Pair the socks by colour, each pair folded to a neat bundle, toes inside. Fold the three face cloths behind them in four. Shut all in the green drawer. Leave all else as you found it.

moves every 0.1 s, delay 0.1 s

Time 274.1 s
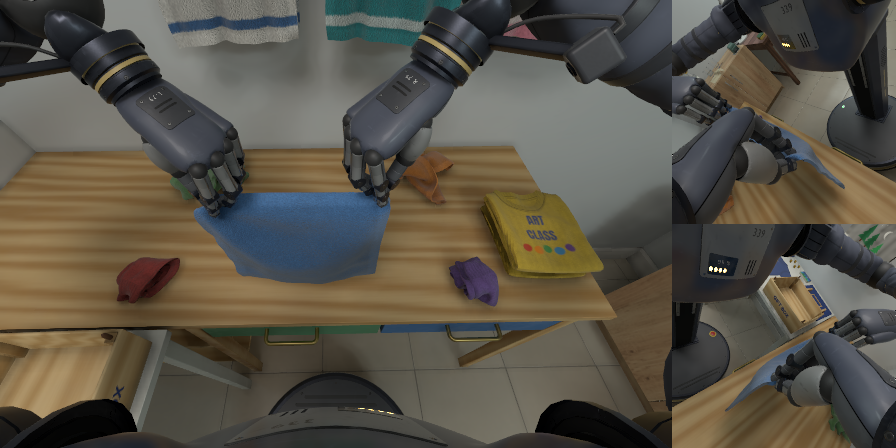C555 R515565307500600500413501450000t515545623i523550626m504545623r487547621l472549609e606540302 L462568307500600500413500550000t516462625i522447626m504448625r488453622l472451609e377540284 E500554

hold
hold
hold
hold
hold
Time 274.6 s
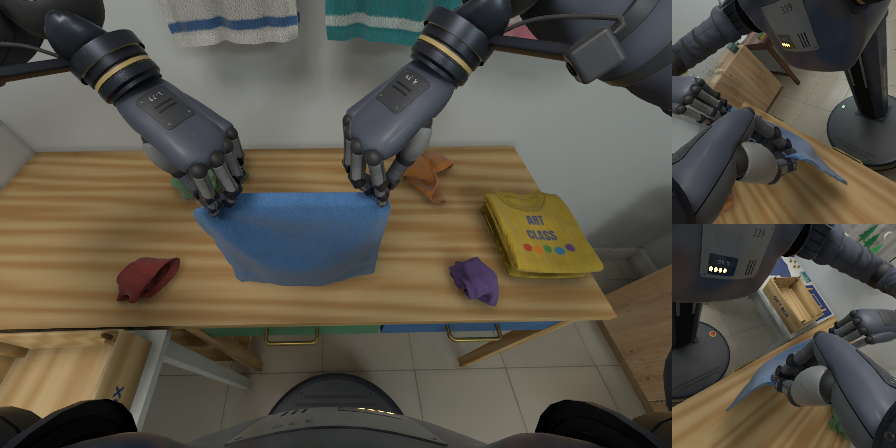C555 R515565307500600500413501450000t515545623i523550626m504545623r487547621l472549609e606540302 L462568307500600500413500550000t516462625i522447626m504448625r488453622l472451609e377540284 E500554

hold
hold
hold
R500503500 L500505500
R500507500500499500500 L500510500
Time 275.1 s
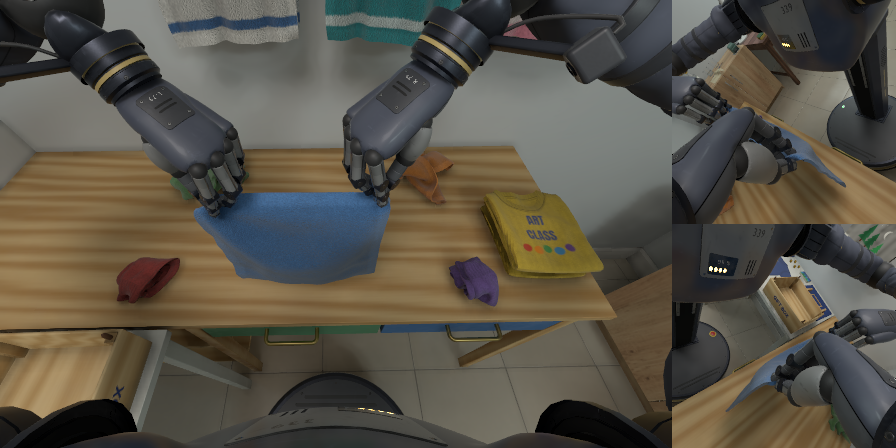C555 R515565307500600500413501450000t515545623i523550626m504545623r487547621l472549609e606540302 L462569307500600500413500550000t516462625i522447626m504448625r488453622l472451609e377540284 E500554

R500513500 L500517500500501500500
R500516500499499500500 L500521500
R500517500 L500523500e498506498
R500517501500499500500 L500522501
R500516504 L500519504
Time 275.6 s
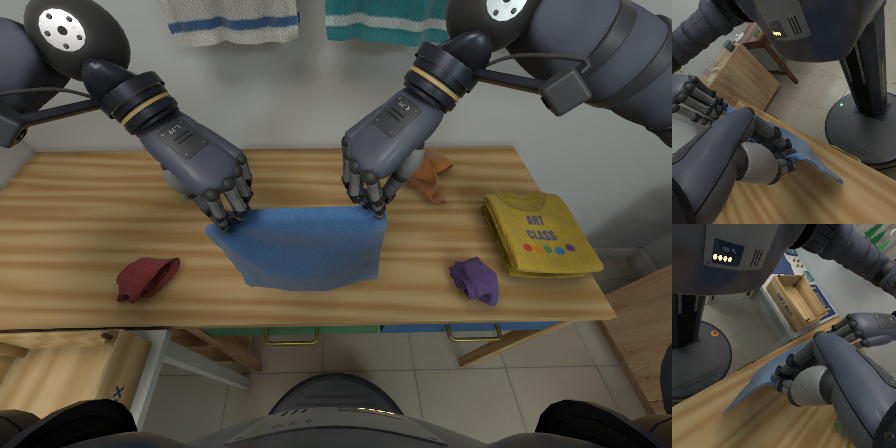C555 R515573307501600500414500448000t515545623i523550626m504545623r487547621l472549609e607545302 L462580307500600500414500551000t516462625i522447626m504448625r488453622l472451609e376544283 E500554

R500515509e501505500 L500516510
R500514516 L500514516
R500512520 L500512519
R500509521 L500508521
R500506521 L500505521
